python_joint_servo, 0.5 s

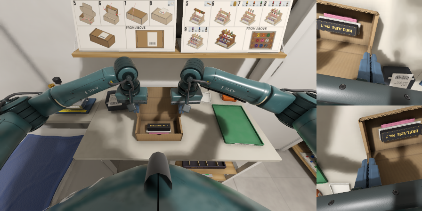R joints 72 32 -74 105 -110 97 67, 459 -102 155, 14 0 -99, -4 100 0, 2. L joints 69 29 -69 105 -113 101 66, 459 96 158, 13 0 -99, 5 100 1, 2. Torso joints 456. Base. Head 0 46. Camera 110 0 545, 70 0 -72, 0 -100 0
right.servo_j([1.265, 0.554, -1.294, 1.840, -1.925, 1.695, 1.172])
right.gripper.move(0.002)
left.servo_j([1.207, 0.514, -1.211, 1.829, -1.969, 1.764, 1.147])
left.gripper.move(0.002)
torso.move(0.456)
base.move(0.000, 0.000, 0.000)
head.move(-0.001, 0.801)

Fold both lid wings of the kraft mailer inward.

right.servo_j([1.129, 0.647, -1.505, 2.236, -2.594, 1.617, 1.573])
right.gripper.move(0.000)
left.servo_j([1.114, 0.618, -1.468, 2.216, -2.566, 1.651, 1.539])
left.gripper.move(0.000)
head.move(-0.002, 0.801)
